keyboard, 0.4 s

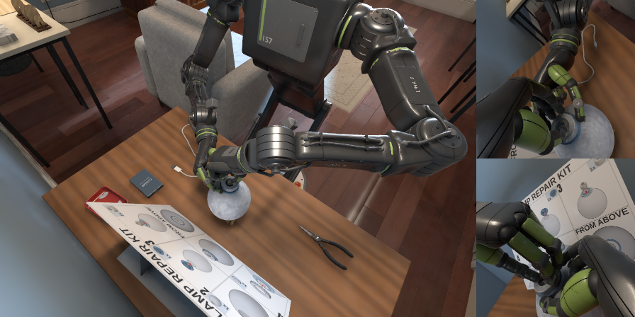R -5 554 332, 71 25 -66, -66 -6 -74, 28, tips 14 17 124, 14 74 125, 6 45 63, -10 43 56, -22 42 51. L 2 530 331, -1 100 -7, 81 -3 -59, 17, tips 16 -33 123, 24 -65 125, 6 -65 125, -10 -41 66, -21 -39 59. Base. Camera 699, 4 80 60, 100 -5 0

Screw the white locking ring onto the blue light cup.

R> f1 s1 z2 thumb -1 -23 4 index -3 23 4 L> r15 q2 z12 thumb -1 2 0 middle 1 0 0
